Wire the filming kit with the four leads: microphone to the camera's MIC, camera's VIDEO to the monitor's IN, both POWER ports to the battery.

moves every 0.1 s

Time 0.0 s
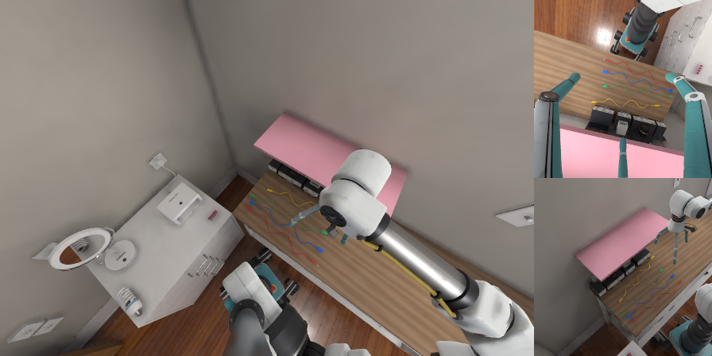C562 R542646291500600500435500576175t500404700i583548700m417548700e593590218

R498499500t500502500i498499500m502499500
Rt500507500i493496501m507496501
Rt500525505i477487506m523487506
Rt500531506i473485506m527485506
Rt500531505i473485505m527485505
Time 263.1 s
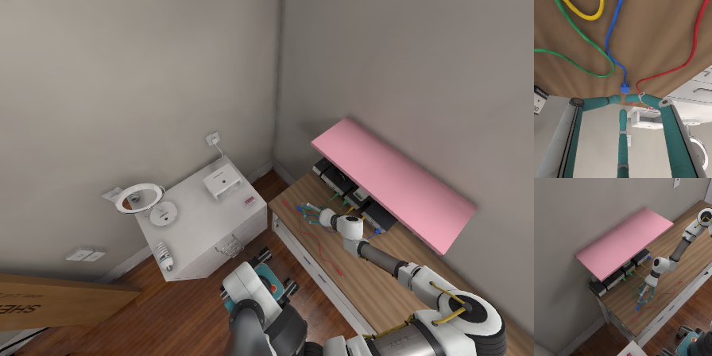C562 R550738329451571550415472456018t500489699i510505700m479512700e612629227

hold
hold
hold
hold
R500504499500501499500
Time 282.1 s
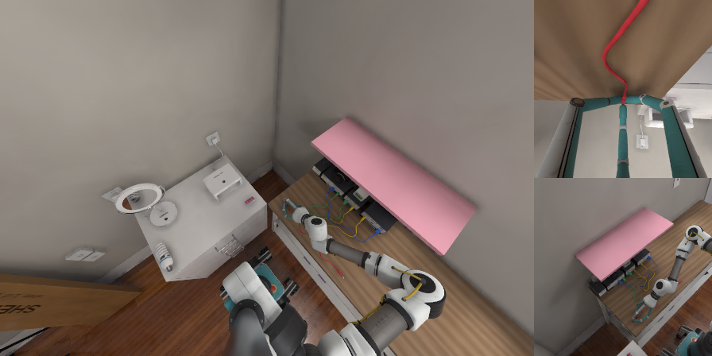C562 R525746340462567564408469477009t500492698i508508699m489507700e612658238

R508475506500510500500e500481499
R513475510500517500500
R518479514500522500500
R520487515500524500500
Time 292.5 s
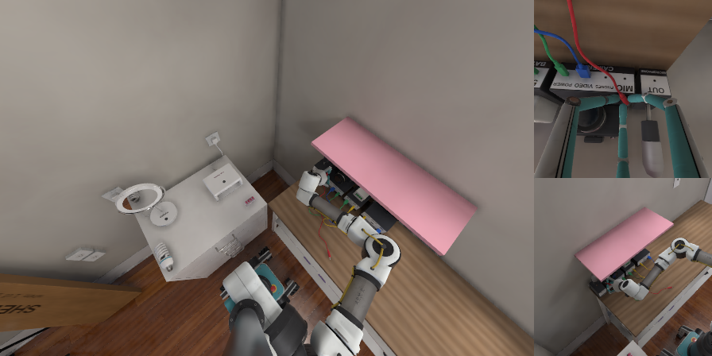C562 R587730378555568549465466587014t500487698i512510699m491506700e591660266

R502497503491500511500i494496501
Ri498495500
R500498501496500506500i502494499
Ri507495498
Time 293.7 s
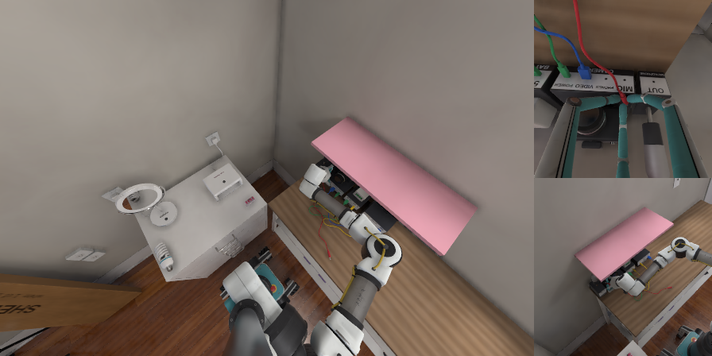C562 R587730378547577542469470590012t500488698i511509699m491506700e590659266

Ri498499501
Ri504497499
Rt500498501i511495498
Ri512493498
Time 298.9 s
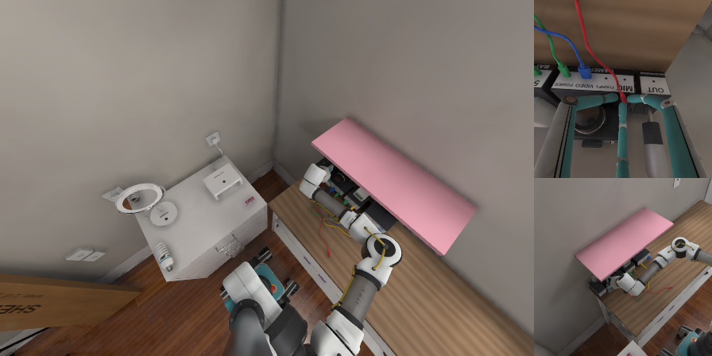C562 R587730378548577542469470590014t500483698i511510700m493503699e590658266

R494500498t500503501m501500501
R495500498t500503501m501501501
Rt500501501m503501501
Rt500498502m505500500
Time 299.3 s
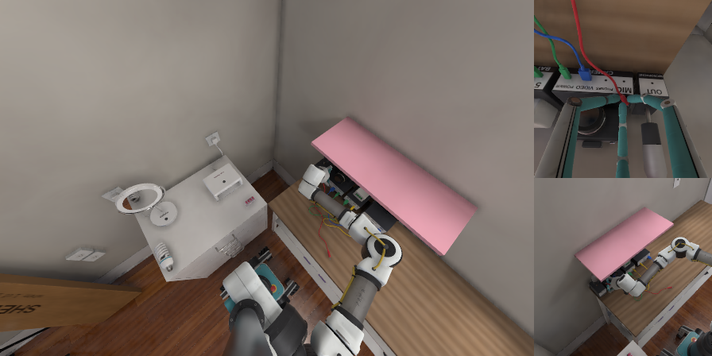C562 R585730378548577542468470590012t500487699i511510700m492504700e591659266

Rt500495502m507499499
Rt500496500m508498497
Rt500496499m508497497
Rt500497499m506495497
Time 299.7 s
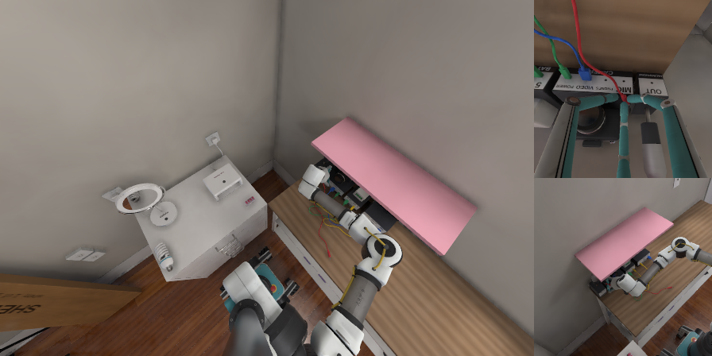C562 R585730378548577542469470590014t500482699i511510700m495506700e591658266

Rt500500499
Rt500504501i497495500
Rt500503502
Rt500503501i497495499
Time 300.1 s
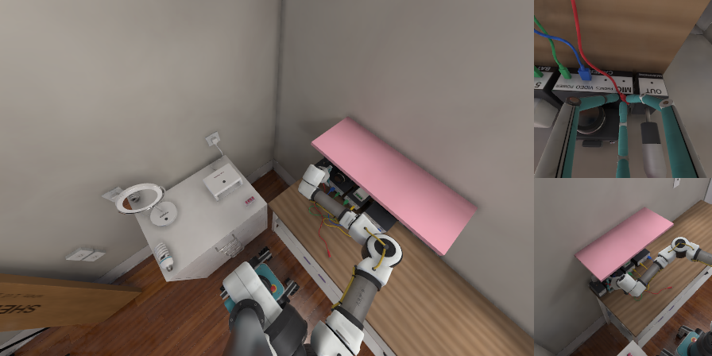C562 R585730378548577542469470590010t500484700i509507700m494503700e591659266

Rt500505501i496493499m506497498
Rt500505500i496491498
Rt500506500i496491498
Rt500508498i496491497m505498498
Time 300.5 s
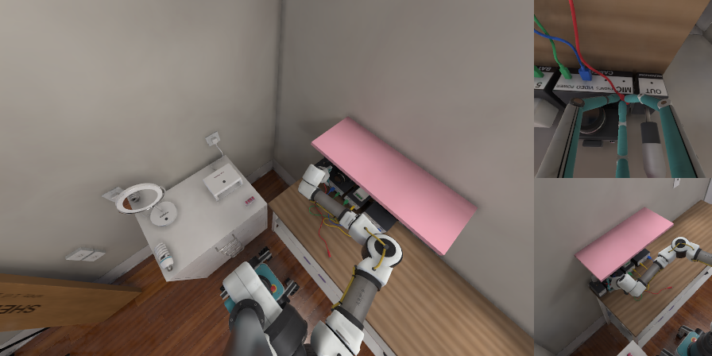C562 R585730378548577542469470590006t500486701i509505700m495502699e591658266

Rt500510497
Rt500510497i495491497
hold
hold
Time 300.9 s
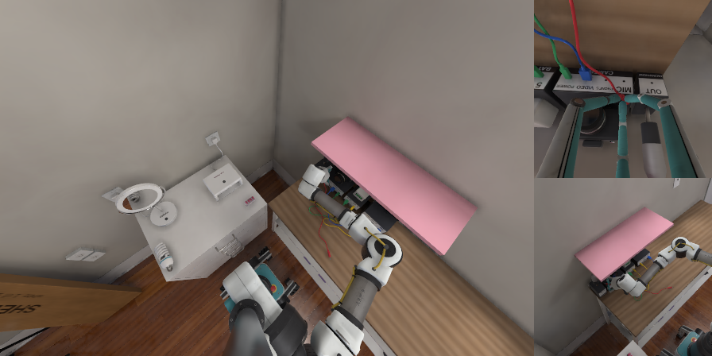C562 R585730378548577542469470590006t500488701i509505700m495502699e591658266

R502502502502500497500
R504502504505500494500e499502501
R505502505507500491500
R505502506507500491500
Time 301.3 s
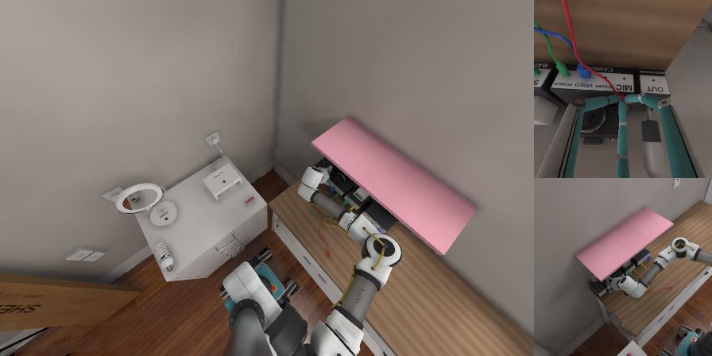C562 R587730379552572546467468589004t500489701i509505700m496501699e591659266

R503502504505500493500t500504498
Rt500505498
Rt500507497i496493498m503499499
Rt500510497
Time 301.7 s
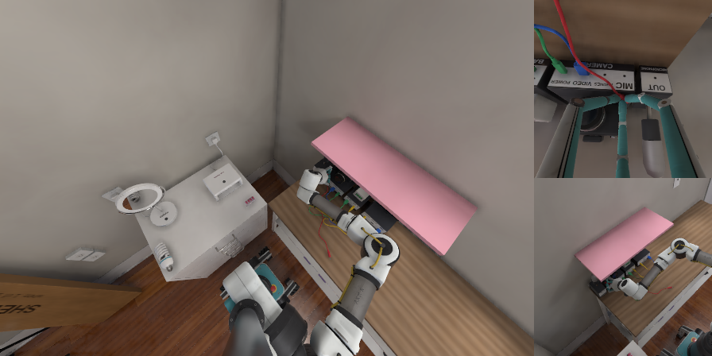C562 R588730380555568548465466587004t500488700i509505700m497501698e590660266

R500500501
Ri496492498m502499499
R501500502500502499500
R503500504500505500500
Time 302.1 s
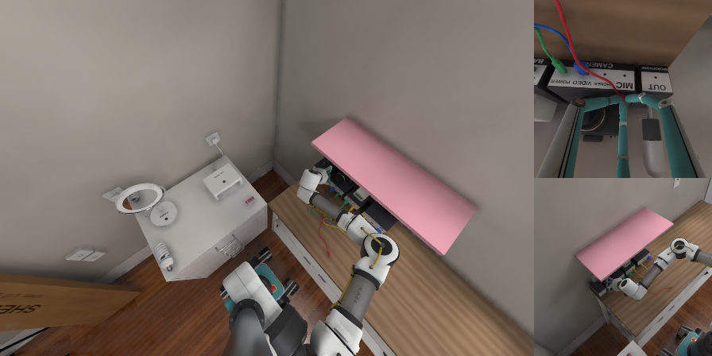C562 R588730380556568548466466588003t500491700i510506701m498502698e590660266

R505500506500509500500t500501500
R507500507500511500500
R506500505500510500500t500502499
R504500503500507500500t500505498
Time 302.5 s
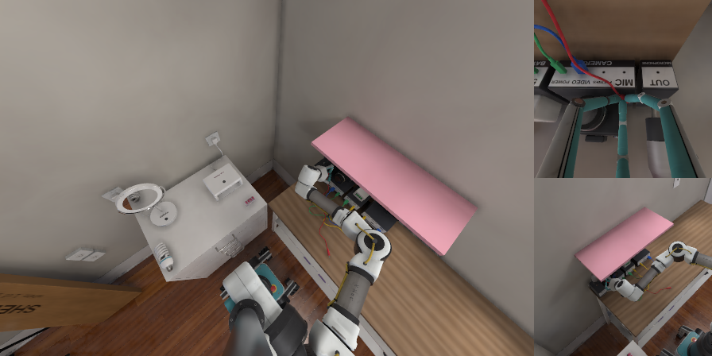C562 R590730381560568543474466590004t500489700i509505700m498501698e586661270

R502500501t500507497
Rt500509497
hold
hold
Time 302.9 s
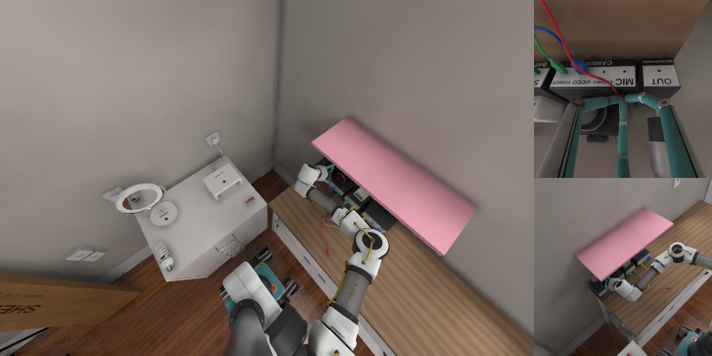C562 R591730381561568541477466591003t500491699i510506701m498502698e585661271

Rt500497499i504502500m494503501
Ri503502499
Rt500497499i504502499
Rt500495500i505502500m494503501
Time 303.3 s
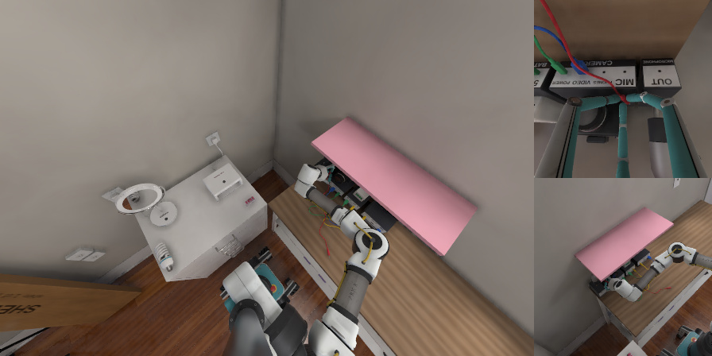C562 R591730381561568540477466591011t500487698i512508699m492505699e584662270

Rt500494501i506502501m494503501
Rt500496501i506501502m496503501
Rt500499501i504499502
Ri502497502
Ri500496501
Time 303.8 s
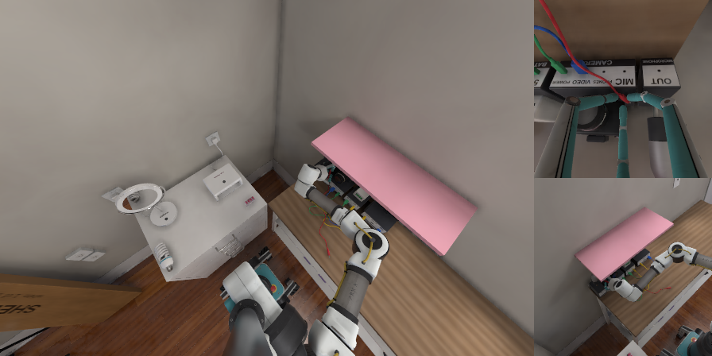C562 R591730381561568541477466591019t500483700i513508700m487508700e585661271

Ri501496501
hold
Rt500501500i503499501
Ri505501501
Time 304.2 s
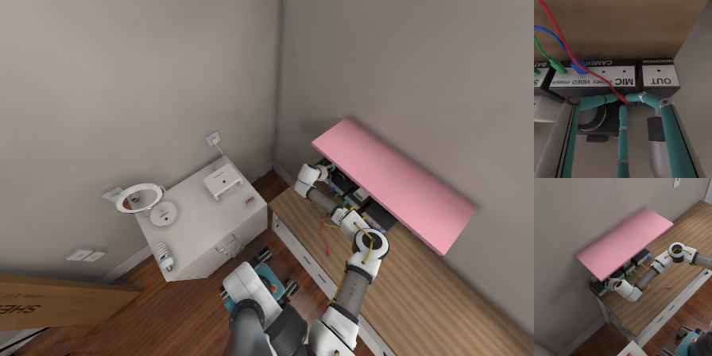C562 R591730381561568541477466591017t500484700i512506701m487508700e584661271

Ri506502501
R500500499500496499500
R499500496499490499500t500499500i506503501
R499499494499484499500i506503501
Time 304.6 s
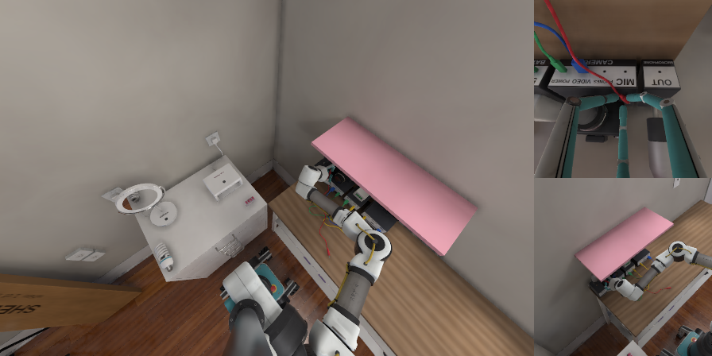C562 R591730381560567544472466590018t500484699i513508701m487508700e586661269

R499499492499481500500e528491476
R499499491499479500500i506500501
R499499491499478500500i506497501
R499500492499479500500i505495501
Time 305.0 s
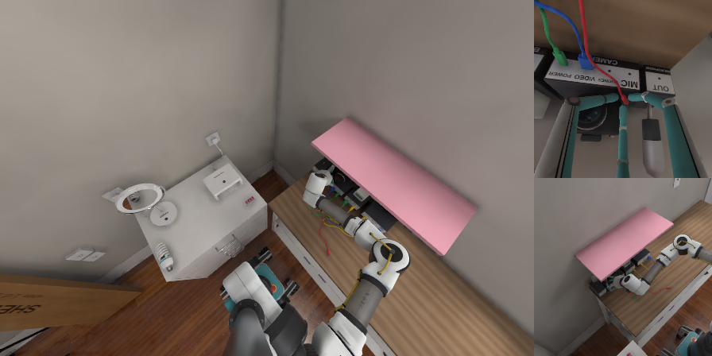C562 R590730379550568554455467583020t500483700i514510701m487508700e595658261

R499500492499480500500i503494501
R498501494500485500500i502494501
R499500496500490500500i502495501
Ri504496501
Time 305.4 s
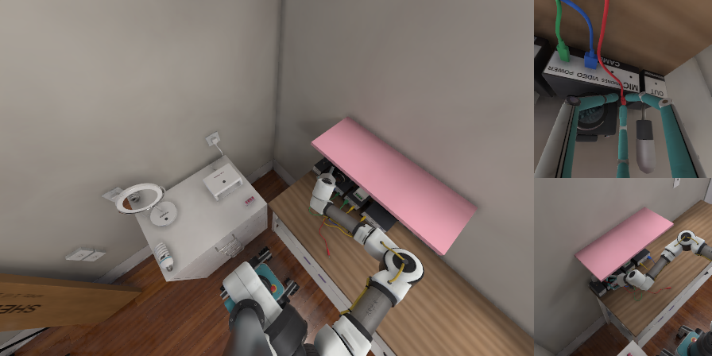C562 R589730378539568562440467573017t500483700i512506701m487508700e601657254

R499500500i506499501
Ri508501501
Ri506502501
Rt500505500i501501499
Ri499500499m499500500
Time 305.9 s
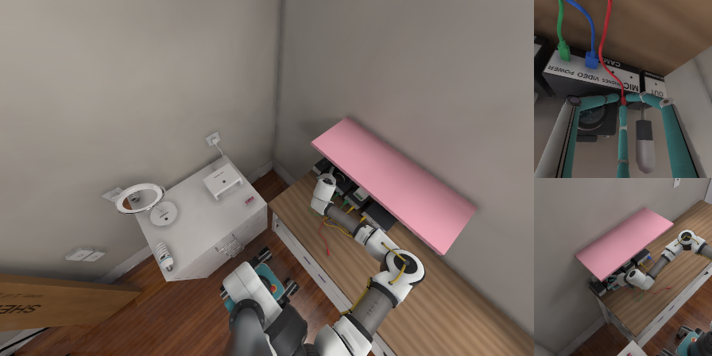C562 R589730378538568563439467572016t500486700i512506700m487508700e602657254

Rt500505500i497499498
Ri495498499
Ri497499500
Ri500500501
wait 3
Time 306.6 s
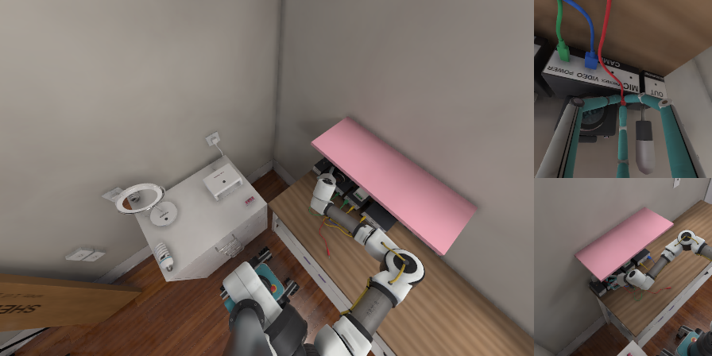C562 R589730378538568563439467572012t500489700i509505699m487508700e602657254

hold
R500500502
R501501504
R501501504
hold
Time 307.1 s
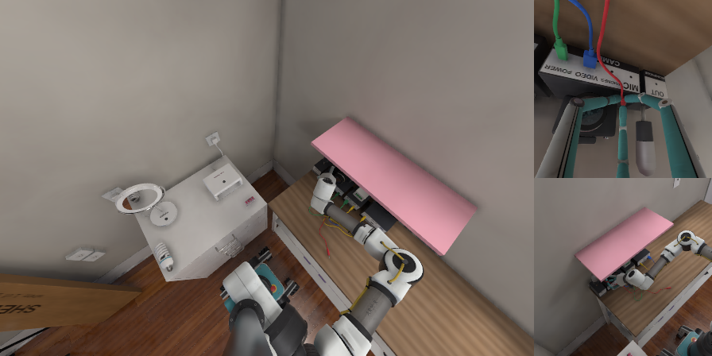C562 R590730379538568563439467572012t500489699i509505699m487508700e601658254

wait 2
R499500501t500499500
R499501501
Ri501500500
Rt500499501
Ri502501500
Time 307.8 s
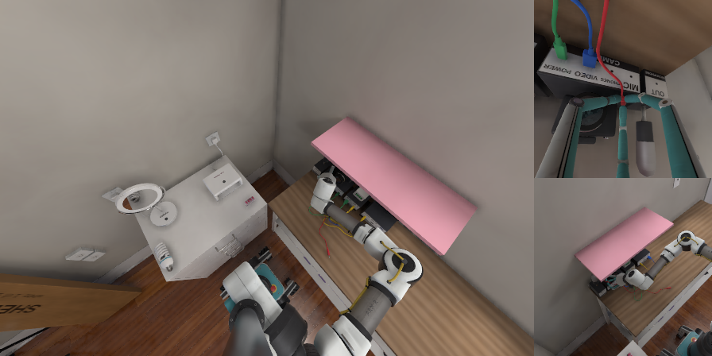C562 R590730380538568563439467572012t500489699i509505699m487508700e601658255

Ri503501501
Rt500498501
Rt500497501
Rt500503501i498497501m504498500
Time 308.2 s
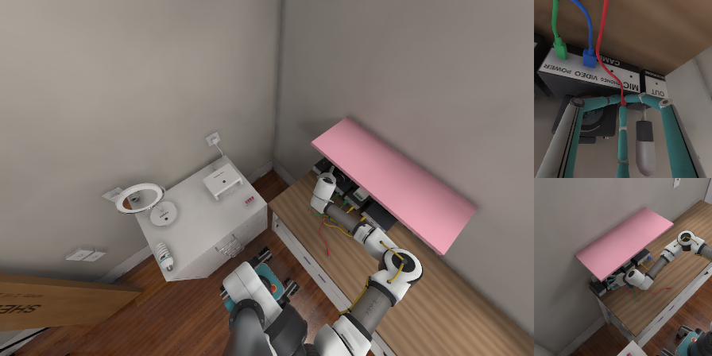C562 R590730380538568563439467572012t500489700i509506699m487508700e601658255

hold
hold
Rt500505499i497496500
Rt500506498i496495499
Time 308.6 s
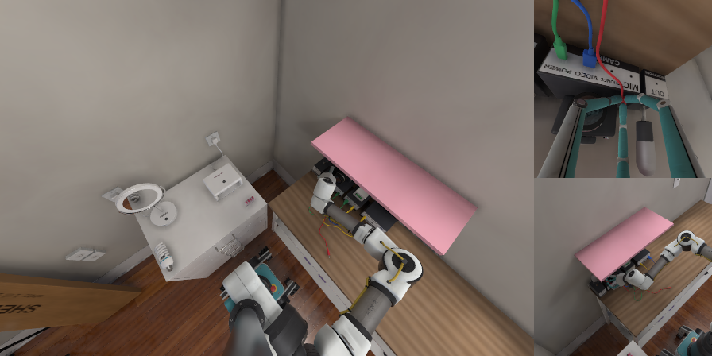C562 R590730380538568563439467572006t500492701i507505701m490506700e601658255

Rt500507498i496493498
Rt500505498
Ri496491498
Rt500503498i496491497
hold
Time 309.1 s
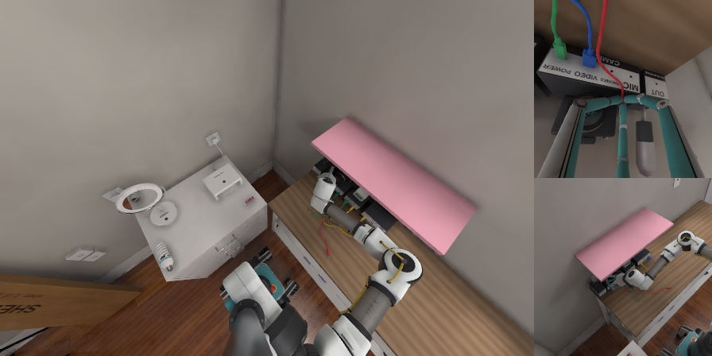C562 R590730380538568563439467572006t500492700i507505701m490506700e601658255

hold
hold
R496500498500505500500
R493500497500510500500e490500512
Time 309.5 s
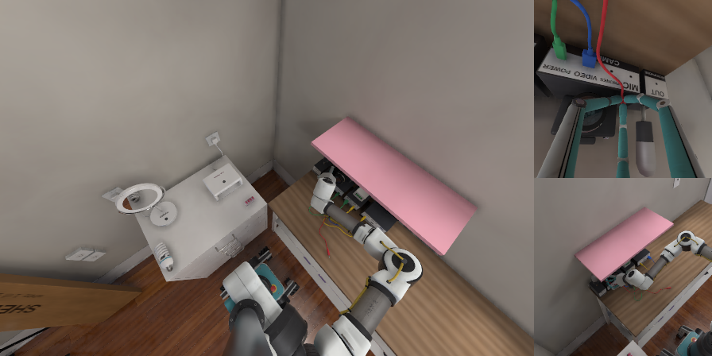C562 R590730380539568563440467573006t500492700i507505700m490506700e601658255

R489500496500513500500
R487500496499514500500
R487500495499515500500
R487500496499515500500
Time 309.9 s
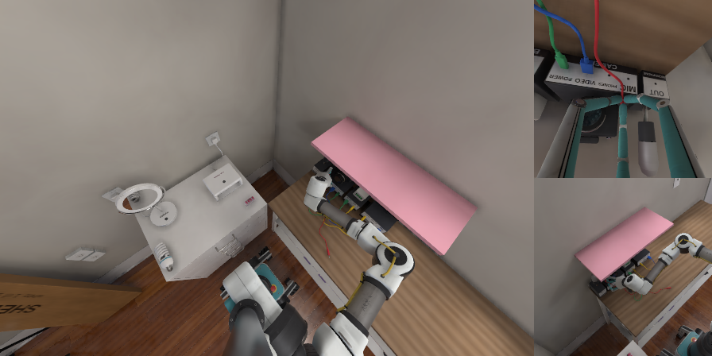C562 R587730378547568556451467581006t500492700i507504700m491506700e597658260

R487500496500515500500
R488500496500514500500
R490500497500511500500
hold
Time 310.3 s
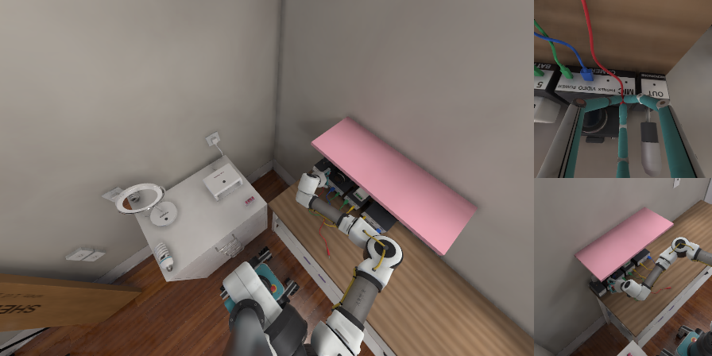C562 R585731376555568548464467587006t500492700i507504700m490506700e591660265

hold
hold
hold
R499500500
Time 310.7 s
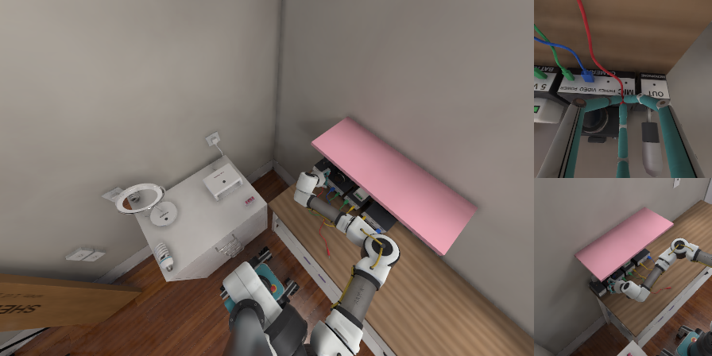C562 R584731375556568547466467588006t500492700i507504700m490506700e590660266

R500500501
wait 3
R499501500
R499502500
hold
